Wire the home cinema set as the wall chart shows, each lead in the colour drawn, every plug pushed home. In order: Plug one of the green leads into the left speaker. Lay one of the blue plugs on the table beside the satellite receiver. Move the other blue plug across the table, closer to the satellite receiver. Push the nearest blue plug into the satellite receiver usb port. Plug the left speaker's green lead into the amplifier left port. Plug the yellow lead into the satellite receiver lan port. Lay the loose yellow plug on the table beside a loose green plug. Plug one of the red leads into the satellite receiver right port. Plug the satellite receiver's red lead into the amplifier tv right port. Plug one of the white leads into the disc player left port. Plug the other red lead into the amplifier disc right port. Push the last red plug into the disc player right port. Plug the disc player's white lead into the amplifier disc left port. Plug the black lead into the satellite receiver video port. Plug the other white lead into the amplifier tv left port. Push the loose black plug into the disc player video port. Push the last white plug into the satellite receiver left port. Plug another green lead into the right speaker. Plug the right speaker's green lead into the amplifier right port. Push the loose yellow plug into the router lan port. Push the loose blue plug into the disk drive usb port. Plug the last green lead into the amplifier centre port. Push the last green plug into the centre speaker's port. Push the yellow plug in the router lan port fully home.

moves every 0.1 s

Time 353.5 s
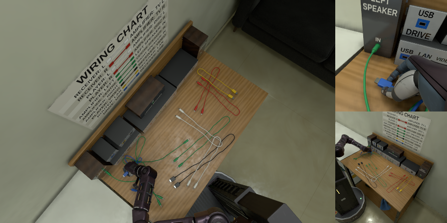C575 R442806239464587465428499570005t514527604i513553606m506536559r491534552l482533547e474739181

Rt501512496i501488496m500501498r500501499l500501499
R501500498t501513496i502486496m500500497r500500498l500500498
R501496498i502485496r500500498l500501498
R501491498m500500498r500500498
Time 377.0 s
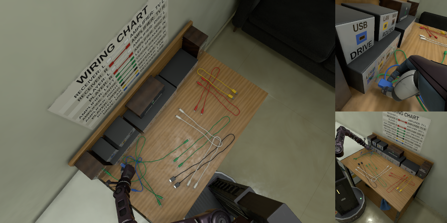C575 R439798249460588525557503582005t514528604i513553606m505538554r492536548l482535544e475712180

R495500505500502500500
R499500501
hold
hold
R500499500
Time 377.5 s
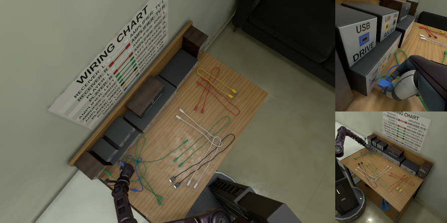C575 R438798249460588525557503582005t514528604i513553606m505538554r492536548l482535544e475713182

R498499500
R498499501
R498500502
R498500502
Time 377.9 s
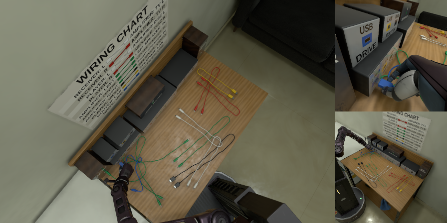C575 R437798250460588525557503582005t514528604i513553606m505538554r492536548l482535544e475713183

R497499502
Rt503509497
Rt504511497i502489497m500500499
R499500500t504513496i502488496l500500499
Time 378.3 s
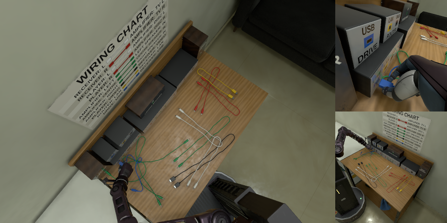C575 R436798250460588525557503582004t513528604i513553606m505538554r492536548l482535544e474714184

Rt504514495i502486495
Rt504518493i503482493m500500499
R497500500t504520492i503481493r500500499
R496500500l500501500
